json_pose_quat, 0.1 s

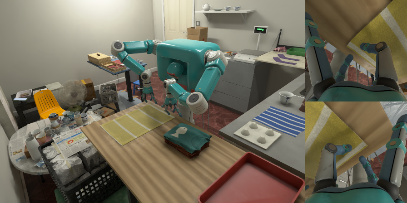R 232 -182 51, -1 0 -100, -100 0 1, 26, tips 0 -21 121, 93 0 112, 0 19 120, -96 0 109. L 231 76 50, -1 1 -100, 100 0 -1, 26, tips 0 21 121, 95 0 110, 0 -19 120, -95 0 110. Base. Camera 1027 943 760, -53 -71 -46, -78 62 -7
{"right": {"position": [0.232, -0.182, 0.051], "rotation": [0.005, 0.708, -0.707, -0.003], "gripper": 0.026, "thumb": [0.000, -0.021, 0.121], "index": [0.093, 0.000, 0.112], "middle": [0.000, 0.019, 0.120], "ring": [-0.096, 0.000, 0.109]}, "left": {"position": [0.231, 0.076, 0.050], "rotation": [0.008, -0.705, -0.709, 0.000], "gripper": 0.026, "thumb": [0.000, 0.021, 0.121], "index": [0.095, 0.000, 0.110], "middle": [0.000, -0.019, 0.120], "ring": [-0.095, 0.000, 0.110]}, "base": [0.000, 0.000, 0.000]}

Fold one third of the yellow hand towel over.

{"right": {"position": [0.234, -0.182, 0.037], "rotation": [0.002, 0.707, -0.708, 0.001], "gripper": 0.028, "thumb": [0.000, -0.020, 0.122], "index": [0.096, 0.000, 0.109], "middle": [0.000, 0.018, 0.121], "ring": [-0.095, 0.000, 0.109]}, "left": {"position": [0.232, 0.076, 0.035], "rotation": [0.004, -0.705, -0.709, -0.003], "gripper": 0.027, "thumb": [0.000, 0.020, 0.122], "index": [0.096, 0.000, 0.109], "middle": [0.000, -0.018, 0.121], "ring": [-0.096, 0.000, 0.109]}}
